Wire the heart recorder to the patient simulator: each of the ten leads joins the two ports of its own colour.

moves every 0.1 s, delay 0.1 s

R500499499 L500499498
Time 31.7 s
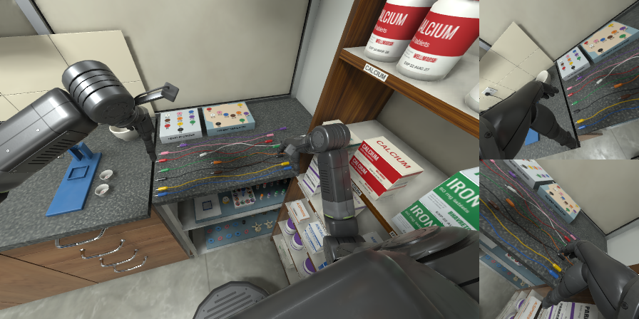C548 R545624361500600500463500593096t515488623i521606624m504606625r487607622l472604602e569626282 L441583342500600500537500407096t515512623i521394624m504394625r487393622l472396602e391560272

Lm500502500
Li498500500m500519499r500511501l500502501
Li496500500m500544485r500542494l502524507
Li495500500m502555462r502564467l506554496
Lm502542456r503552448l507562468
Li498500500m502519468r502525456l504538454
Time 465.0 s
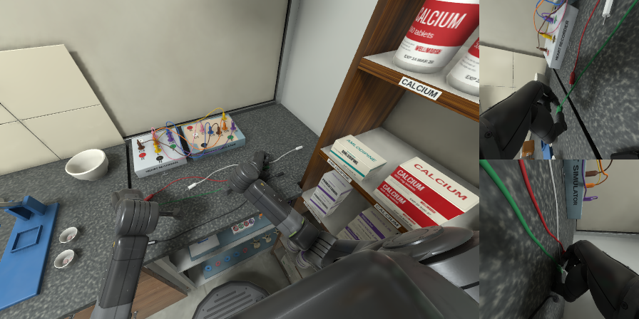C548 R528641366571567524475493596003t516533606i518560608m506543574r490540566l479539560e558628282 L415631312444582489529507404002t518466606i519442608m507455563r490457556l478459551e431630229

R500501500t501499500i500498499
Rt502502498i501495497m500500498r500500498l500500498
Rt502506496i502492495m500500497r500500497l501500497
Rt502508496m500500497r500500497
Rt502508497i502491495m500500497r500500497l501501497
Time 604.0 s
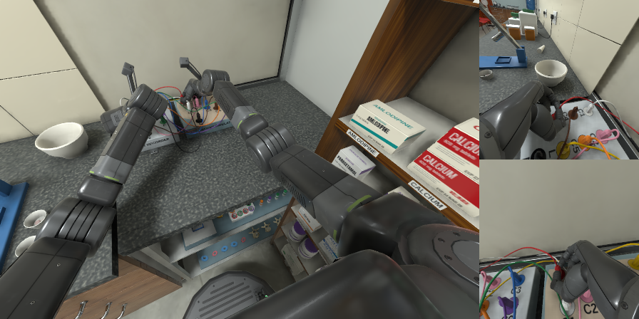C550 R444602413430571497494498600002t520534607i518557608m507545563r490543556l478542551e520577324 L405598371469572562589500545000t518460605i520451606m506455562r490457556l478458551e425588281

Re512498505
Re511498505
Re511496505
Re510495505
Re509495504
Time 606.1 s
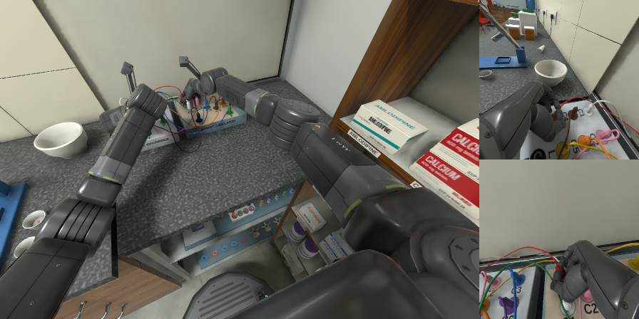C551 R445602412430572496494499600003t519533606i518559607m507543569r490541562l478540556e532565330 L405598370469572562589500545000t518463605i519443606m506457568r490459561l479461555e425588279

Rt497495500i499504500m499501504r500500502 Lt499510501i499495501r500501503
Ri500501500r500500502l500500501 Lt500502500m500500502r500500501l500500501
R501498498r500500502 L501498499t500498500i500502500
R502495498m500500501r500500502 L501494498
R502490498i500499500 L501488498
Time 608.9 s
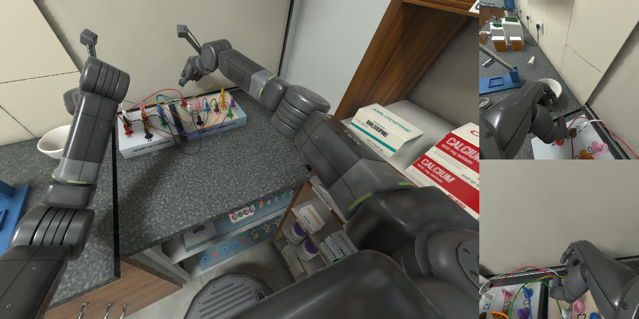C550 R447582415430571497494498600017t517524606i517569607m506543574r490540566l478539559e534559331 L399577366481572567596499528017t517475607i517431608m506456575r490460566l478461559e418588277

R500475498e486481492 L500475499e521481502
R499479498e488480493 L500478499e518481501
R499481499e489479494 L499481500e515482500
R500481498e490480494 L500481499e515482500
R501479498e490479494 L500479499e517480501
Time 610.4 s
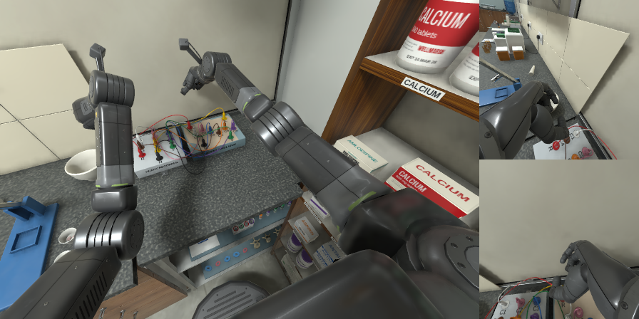C548 R445585419430572497494498600017t517524606i517569607m506543574r490540566l478539559e523563330 L398579370481572567596499529017t517475607i517431608m506456575r490460566l478461559e437593282

hold
hold
hold
hold
hold
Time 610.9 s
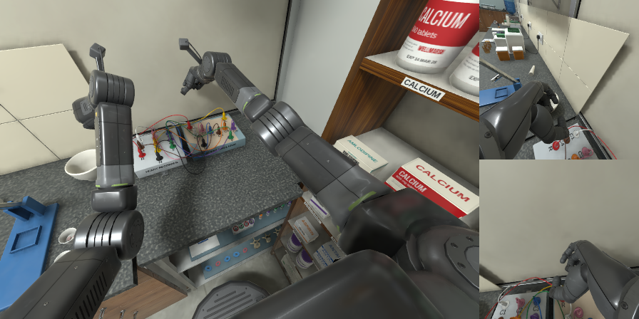C548 R445585419430572497494498600017t517524606i517569607m506543574r490540566l478539559e523563330 L398579370481572567596499529017t517475607i517431608m506456575r490460566l478461559e437593282

done
